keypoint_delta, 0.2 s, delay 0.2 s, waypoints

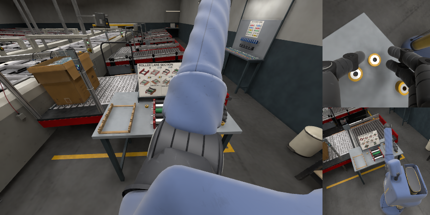R 468 599 658, 29 82 -50, -69 -19 -70, 43, tips 0 -34 176, 15 32 178, -15 32 178. Base. Head -74 37. Camera 654, 0 60 80, 100 0 0

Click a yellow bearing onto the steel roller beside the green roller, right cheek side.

R501521496496499496505502505t500502500i500498500m500497500 B500500501 E504501
